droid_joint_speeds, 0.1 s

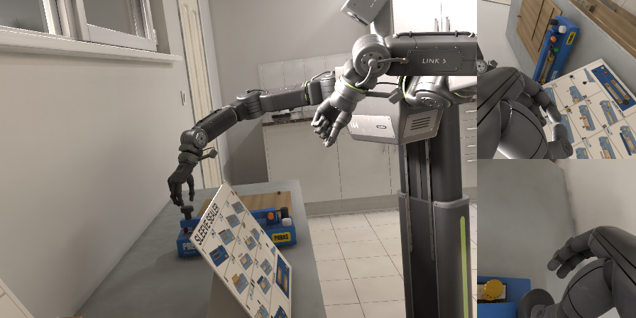R joints 85 53 -101 78 95 -39 -8, 622 -289 173, -1 -1 -100, 87 50 -1, 38, tips 13 13 104, 20 64 105, 5 64 105, -9 34 55, -18 33 50. L joints 125 76 -113 113 122 -64 -92, 471 268 368, 57 -2 -82, 34 92 21, 0, tips 15 -31 91, 16 -48 92, 6 -37 62, -8 -34 56, -18 -33 50. Torso joints 789. Base. Camera 1009 1031 535, -40 -90 -18, -90 42 -13

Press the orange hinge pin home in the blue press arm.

[0.28, -0.42, -0.32, 0.14, -0.15, -0.55, 0.38, 0.62, 0.000, 0.000, 0.000, 0.000, -0.018, 0.000, 0.000, -0.018, 0.000, 0.000, 0.000, 0.000, 0.000, 0.000, 0.000, 0.00, 0.00, 0.00, 0.00, 0.00, 0.00, 0.00, 1.00, 0.000, 0.000, 0.000, 0.000, 0.000, 0.000, 0.000, 0.000, 0.000, 0.000, 0.000, 0.000, 0.000, 0.000, 0.000, 0.000, 0.000, 0.000, 0.00]
